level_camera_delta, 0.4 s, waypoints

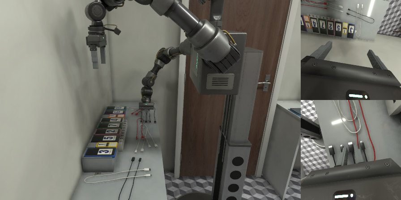R -34 676 1442, -2 87 -50, -100 0 3, 21. L -221 163 918, 0 100 0, -6 0 -100, 110. Base. Camera 1502, 0 34 94, 100 0 0

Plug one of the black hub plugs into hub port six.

R500514499500499500500 L500500500 B500500500
